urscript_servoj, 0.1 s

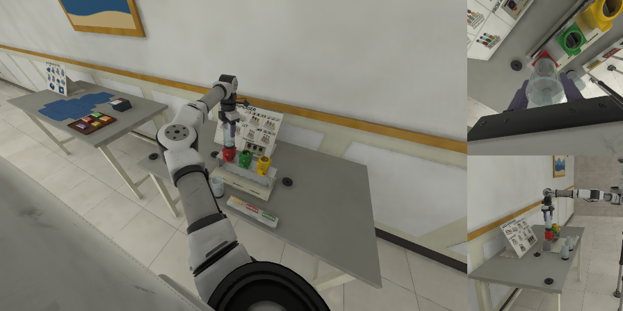R joints -61 102 94 57 78 93 -146, 797 351 279, 0 0 -100, -50 -86 0, 57. Torso joints 675. Base. Head 27 44. Camera 243 38 721, 64 33 -69, 46 -89 0
servoj([-1.0643, 1.7778, 1.6449, 0.9964, 1.3566, 1.6254, -2.5422])
rq_move(123)
set_torso([0.675])
set_base([0.000, 0.000, 0.0000])
set_head([0.4788, 0.7605])

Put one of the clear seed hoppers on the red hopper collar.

servoj([-1.0716, 1.7709, 1.6482, 1.0092, 1.3602, 1.6162, -2.5471])
rq_move(143)
